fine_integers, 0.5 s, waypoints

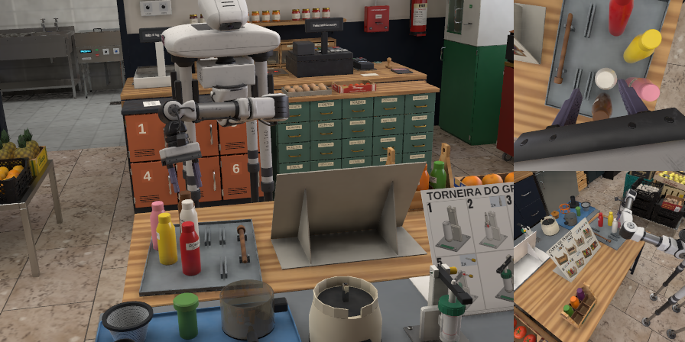R 770 -224 191, 34 12 -93, 32 -95 0, 61. Base. Camera 2371 -331 776, -93 18 -33, 21 98 -4
76960,-22391,19103,-29908,-4885,-5486,6056,0,0,0

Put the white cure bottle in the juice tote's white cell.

77644,-23339,17440,-30111,-4489,-5437,7222,-53,17,1
